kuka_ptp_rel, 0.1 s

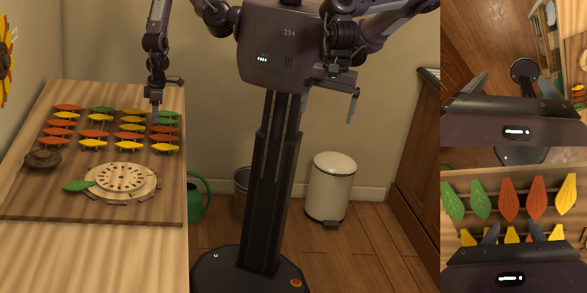R joints 40 128 -104 136 -29 -12 149, 100 -435 97, 0 0 -100, 89 46 0, 60. L joints -27 144 43 106 -77 45 143, 453 235 422, 0 0 -100, 0 -100 0, 110. Torso joints 860. Base. Camera 1788 412 980, -84 -29 -46, -37 92 10

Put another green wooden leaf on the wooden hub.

R: PTP_REL {A1 -1.13, A2 1.63, A3 -3.55, A4 -0.11, A5 3.96, A6 0.69, A7 -2.65}
L: PTP_REL {A1 -0.02, A2 0.06, A3 -0.01, A4 -0.10, A5 -0.01, A6 0.05, A7 -0.06}
